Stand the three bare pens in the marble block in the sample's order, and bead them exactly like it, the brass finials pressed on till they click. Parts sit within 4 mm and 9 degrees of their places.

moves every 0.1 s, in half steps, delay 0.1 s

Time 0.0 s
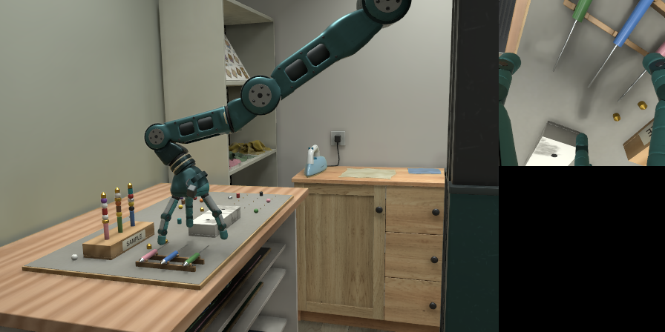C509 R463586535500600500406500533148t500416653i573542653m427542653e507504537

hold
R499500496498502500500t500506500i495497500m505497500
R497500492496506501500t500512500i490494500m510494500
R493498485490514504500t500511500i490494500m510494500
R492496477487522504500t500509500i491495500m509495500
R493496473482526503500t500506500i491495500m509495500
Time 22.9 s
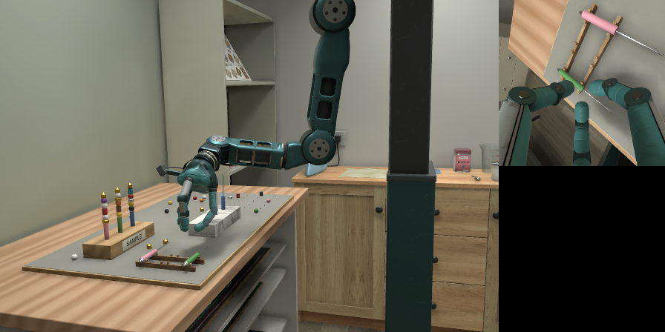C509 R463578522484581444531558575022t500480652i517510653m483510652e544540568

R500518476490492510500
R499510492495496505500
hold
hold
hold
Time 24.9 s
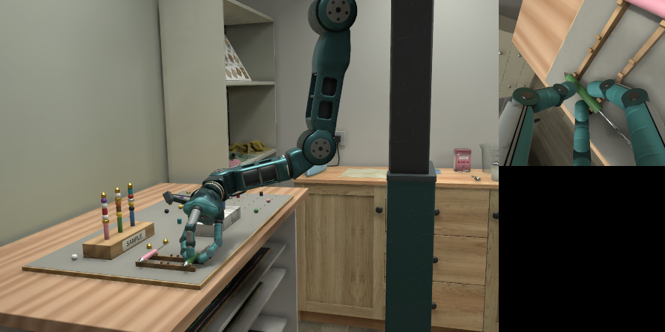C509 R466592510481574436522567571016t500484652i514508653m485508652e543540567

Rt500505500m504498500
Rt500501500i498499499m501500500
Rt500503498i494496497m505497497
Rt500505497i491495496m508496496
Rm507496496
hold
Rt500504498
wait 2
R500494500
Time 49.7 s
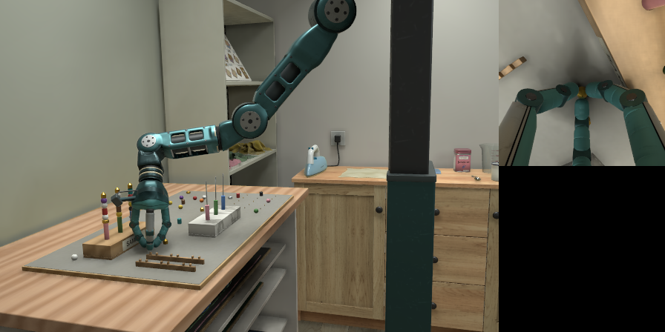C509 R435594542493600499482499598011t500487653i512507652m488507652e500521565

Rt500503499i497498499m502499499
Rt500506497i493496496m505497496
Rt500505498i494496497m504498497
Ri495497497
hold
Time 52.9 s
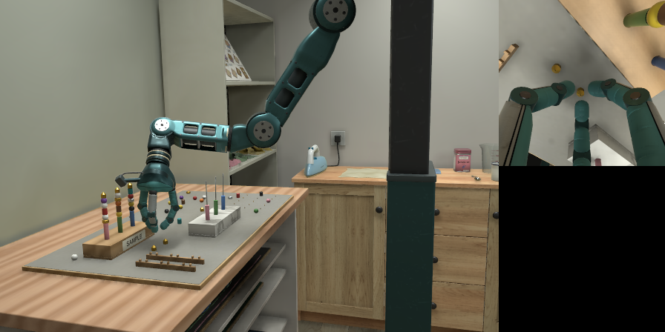C509 R438584551493600500506501600019t500482652i515509652m485509652e509527569

R502492569500536500500
R501494567500536500500
R499494565498536498500
R499496567500536498500
R499496565500536500500
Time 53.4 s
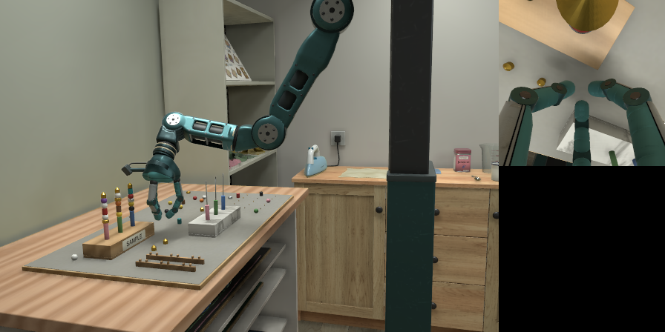C509 R438582571495600500542502591019t500482652i515509652m485509652e514530576

R501496565500536500500
R501496563500536498500
R501496563500536498500
R499496563500536500500
R499498563500536500500
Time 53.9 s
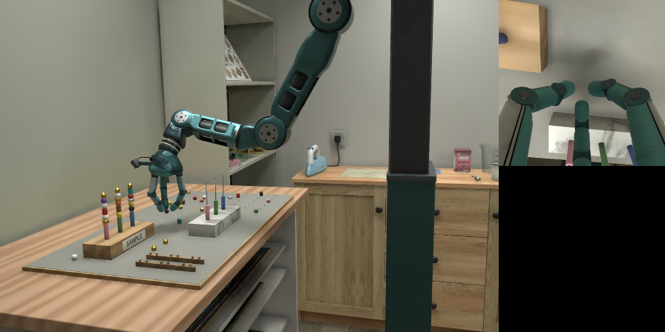C509 R439581587496600501567502574019t500482652i515509652m485509652e515530580

R499498565500536498500
R499498565500536498500
R501500565500536500500
R501502563500536500500
R501500565500536498500
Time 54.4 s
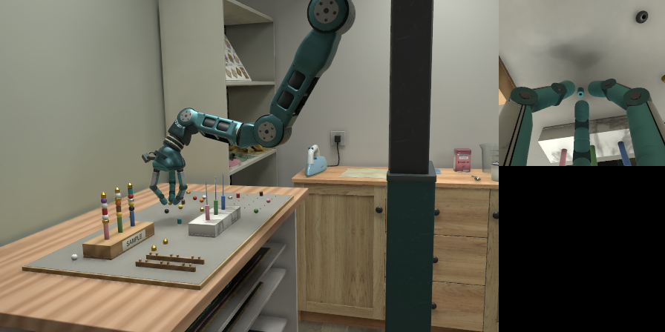C509 R438580604497600501588502547019t500482652i515509652m485509652e516529585

R499500567500536498500
R499502567500536500500
R499504567500536500500
R500504569500536498500
R500506571500536498500
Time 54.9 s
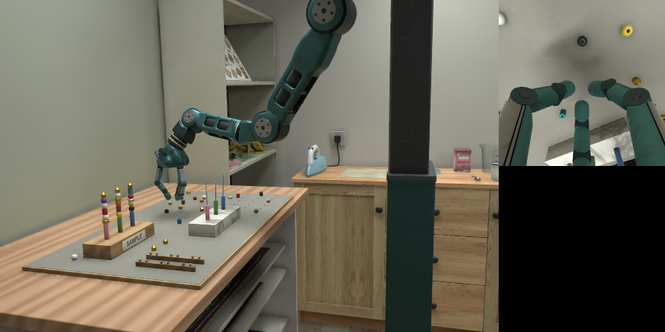C509 R439581624499600500599501512019t500482652i515509652m485509652e513526593

R500510571500536500500
R502514569500536500500
R501516563500532500500
R499516543502524500500
R500514522502516500500
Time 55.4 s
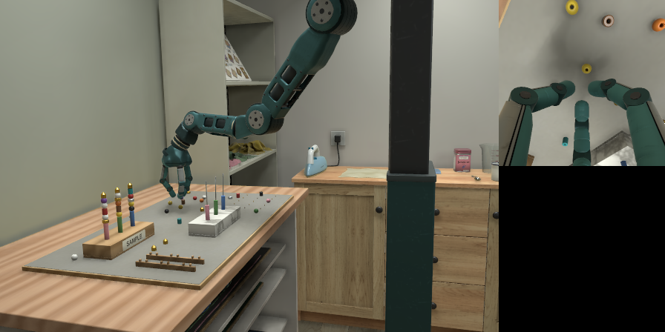C509 R439584640500600499598500483019t500482652i515509652m485509652e510521600

R501508506
R500504500500502500500
R500500498
hold
Ri501501500m499501500
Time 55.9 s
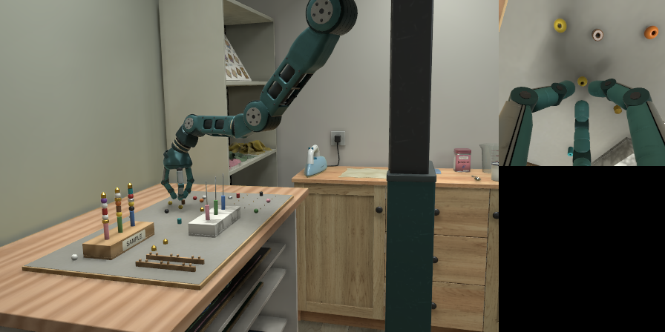C509 R439586643500600500597500475019t500482652i515509652m485509652e509520601

Rt500491503i509505503m491505503
Rt500469506i527516506m473516506
Rt500448503i545526503m455526503
Rt500448497i548527497m452527497
Rt500465494i534520494m466520494
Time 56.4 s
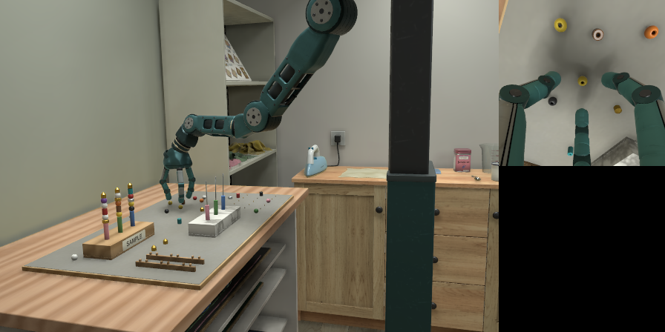C509 R439586643500600500597500476076t500452659i539523658m461523658e509520601

Rt500481495
hold
Ri502501499
Rt500499500
Rt500507500i498499500m502499500
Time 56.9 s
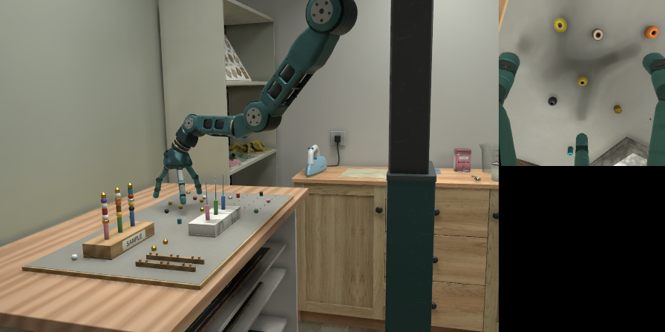C509 R439586643500600500597500476148t500414652i573542653m427542652e509520601

R500500502t500514500i493496500m507496500
R500502502502502500500i490494500m510494500
Rt500509500i490494500m510494500
R502502498500500500500t500506500i491495500m510494500
R500502500t500505500i490494500m510494500
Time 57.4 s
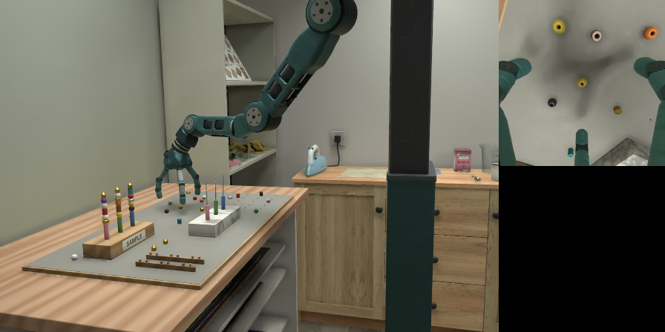C509 R439586643500600501597500475128t500428652i563536653m437536653e509520601

Rt500505500i490494500m510494500
R500502500t500506500i490494500m510494500
R500504500t500507500i490494500m510494500
R500504500t500508500i490494500m510494500
R500504500t500508500i490494500m510494499
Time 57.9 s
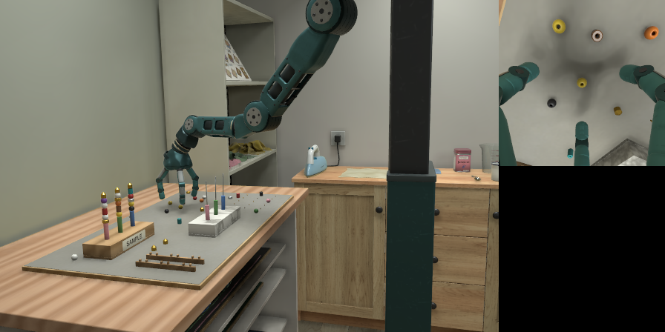C509 R439587643500600500597500475099t500438653i548528653m452528653e509520601

Rt500508500i490494495m510494494
R500504500t500508500i490494490m510494490
R500504500t500509500i490494486m511494486
R500504500t500512495i490494488m510494489
R500504500t500512491i490495493m509495494
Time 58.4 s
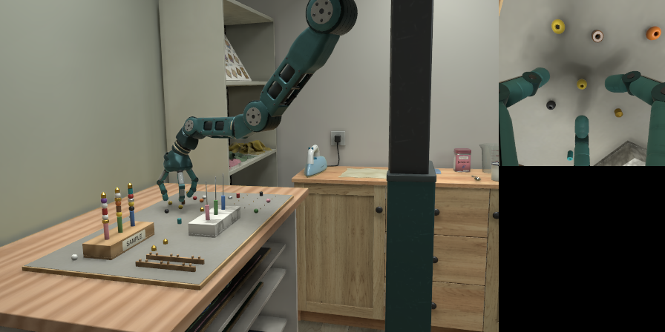C509 R439588643500600500597500475065t500450653i532518643m469518643e509520601

R500506500t500511488i491495498m509495498
Rt500511488i495497499m505497499
R500504500t500510492i495497499m505497499
R500504500t500508497i497498500
R500506500t500506499i498499500m502499500
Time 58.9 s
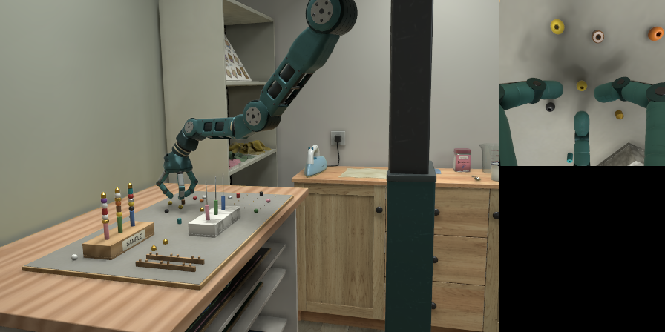C509 R439589643500600500597500475035t500470637i521512637m480512636e509520601

R500504500t500505500
R500504500t500505500
R500504500t500504499i498499499m502499499
R500504500t500503498i496498498m503498498
R500504500t500501500i499500500m499500500
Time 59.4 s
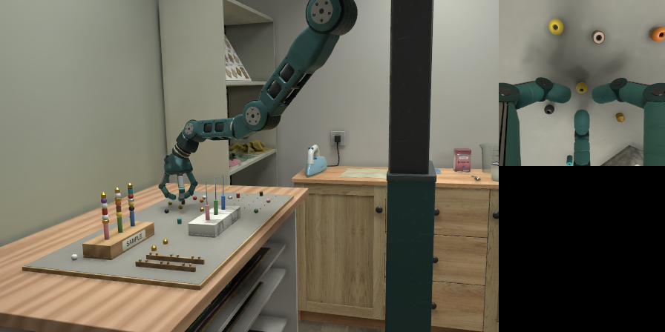C509 R439591643500600500597500475026t500478637i519511636m482511636e509519601

R500504500i501501501m499501501
Ri502501501
R500502500
R500504500
hold
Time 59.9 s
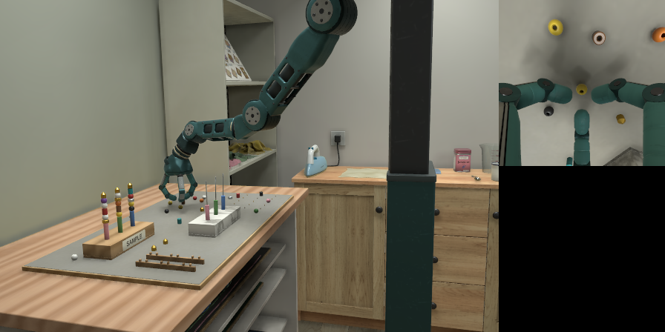C509 R439592643500600500597500475025t500479637i518510636m482510636e508519601

R500502498
hold
hold
hold
hold
R500512502
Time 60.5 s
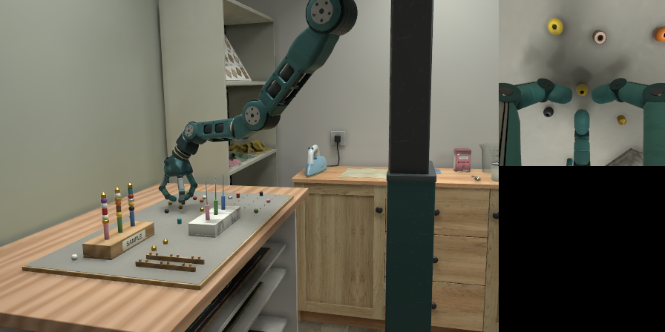C509 R439592643500600500597500475025t500479637i518511636m482510636e508519601

R500522502
R500528500
R500528500
R500522500
R500514500
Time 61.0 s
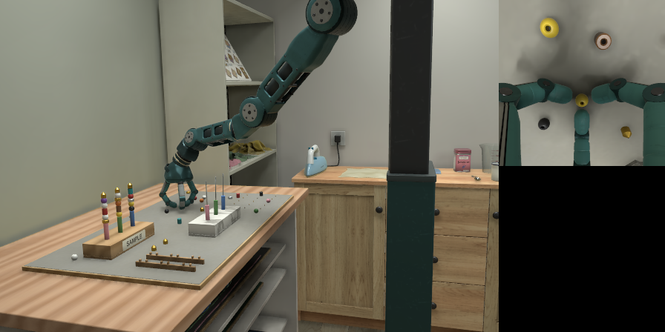C509 R439598643500600500597500475025t500479637i518511636m482510636e506517603

R502508500
hold
Rt500499500
hold
Rt500503500i498499500m502499500
Rt500505501i496498501m504498501
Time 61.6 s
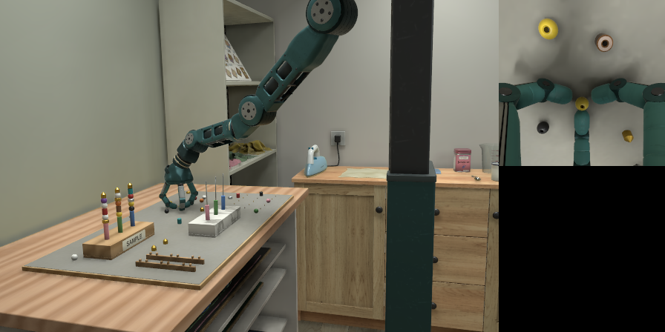C509 R439599643500600500597500475025t500479636i518510636m482510636e506516603

R502502500
Rt500504500i496498500m504498500
R500504498t500504500i495497500m505497500
Rt500504500
Rt500504500i496498500m504498500
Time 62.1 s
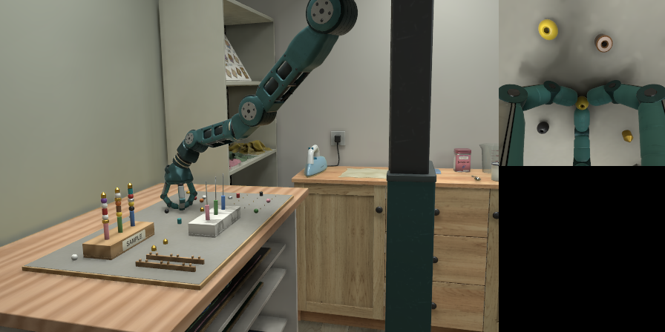C509 R439599644500600500597500475012t500486637i513507637m487507637e506516603

Rt500500499i498499499m501499499
Rt500501497i496498496m504498496
R502504498t500502497
R502496500
R502484498t500502499i497498498m503498498
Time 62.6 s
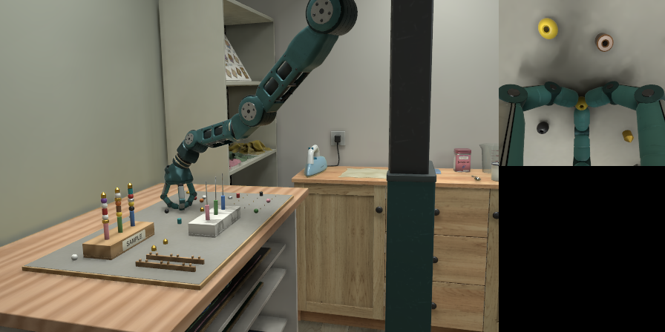C509 R439599643500600500597500475010t500486635i512507635m488507635e506516603

R505468493500494500500m503498499
R511456482500488500500
R522446464500480500500
R535440443500474500500
R543438430500468500500
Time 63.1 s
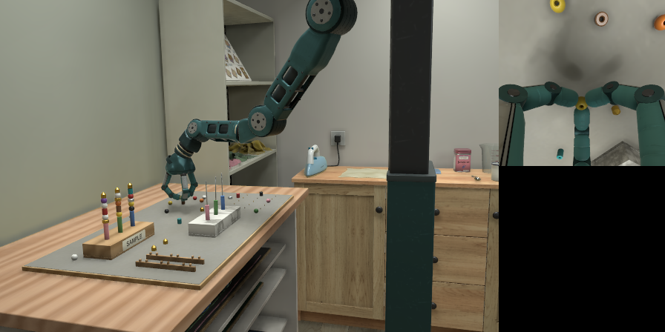C509 R442588638500600501599500486011t500486635i512507635m488507636e512523598

R548438425498464498500
R548442423498462498500
R548446423500462498500
R548448423500462498500
R548448423498464498500
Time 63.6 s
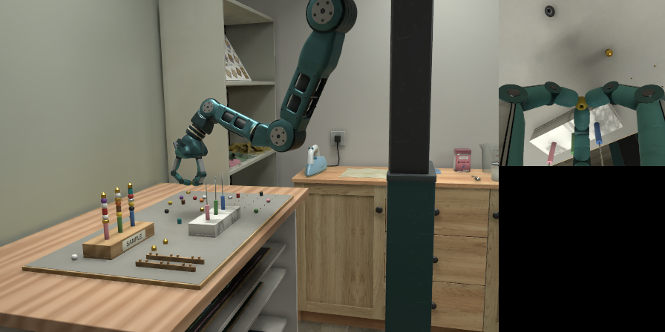C509 R455573618499600501598500518011t500486635i512507635m488507636e525533587

R547450421498464498500
R549452419498464498500
R549456417498464498500
R549462420500468498500i498498499m503497497
R538474437500476498500
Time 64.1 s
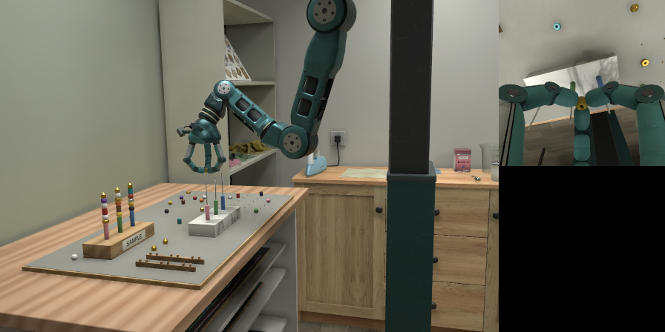C509 R468560596499600501587500549011t500486635i512507635m488507636e533537580

R525488457498484498500
R512496478498490498500
hold
hold
hold
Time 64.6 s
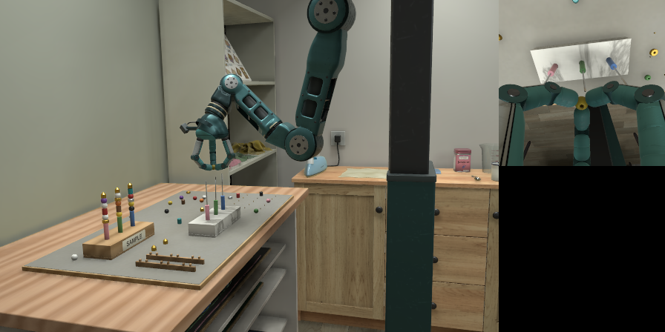C509 R473557588500600501581500558011t500486635i512507636m488507635e536538576

hold
R502508502
R505518503
R505524505
R505524503i497497498m502497498
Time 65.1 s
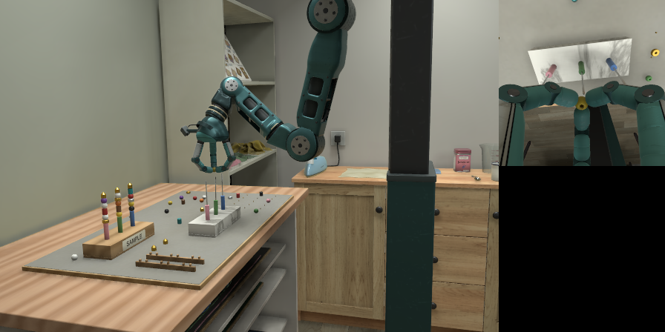C509 R473560589500600500581500558011t500486635i512507636m488507635e537538576

R502520502
R500514500
hold
hold
Ri498497498m503497498
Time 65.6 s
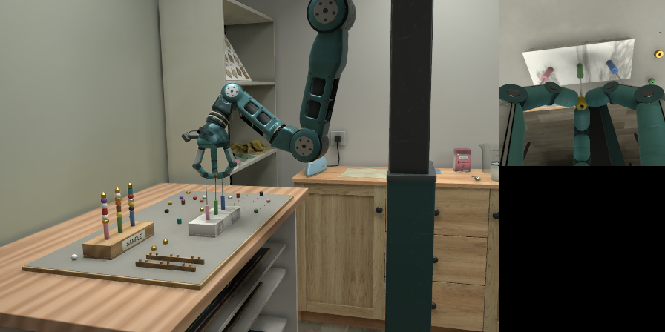C509 R474563589500600500581500558010t500486635i512507636m488507635e540539575

Ri498497498m503497498
R500502500i498497498m503497498
R500510498i498497498m502497498
R498522498i498497498m502497498
R498538498i498497498m502497498
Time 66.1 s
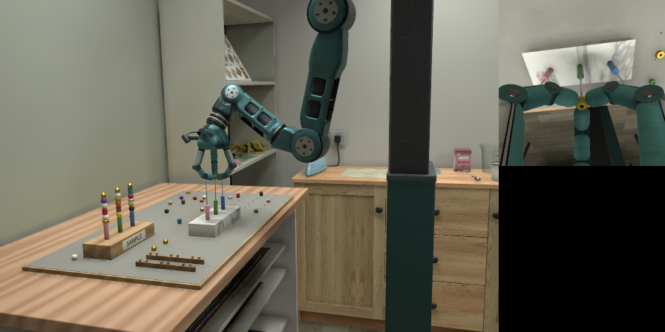C509 R474565589500600500581500558011t500486635i512507636m488507636e540539575

R498554498i498497498m502497498
R499558496i498497498m502497498
R500550498i498497498m502497498
R500534500i498497498m502497498
R500520500i498498499m502498499
